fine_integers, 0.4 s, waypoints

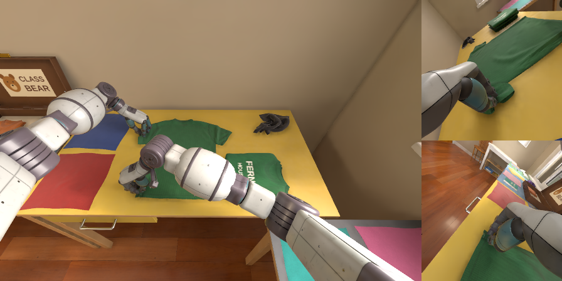R 533 285 761, 0 0 -100, 0 100 0, 0, tips 22 55 150, 29 71 154, 6 66 152. L 851 358 761, 0 0 -100, -1 100 0, 0, tips 21 -46 153, 31 -63 155, 6 -62 153. Base. Head 0 48. Camera 202 0 1423, 67 0 -74, 0 -100 0
53295,28531,76112,-19,31399,23,0,2206,5459,15028,2936,7105,15407,607,6612,15214,85126,35830,76110,135,-31411,22,0,2091,-4600,15337,3075,-6281,15504,648,-6175,15349,0,0,0,15,8374

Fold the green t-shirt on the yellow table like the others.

53325,28298,76777,-21,31397,296,0,2510,7808,13927,2901,4960,14503,608,5919,14925,85072,35154,77767,146,-31445,20,0,2602,-8108,13849,2847,-3803,14407,641,-5208,14825,0,90,0,38,8374
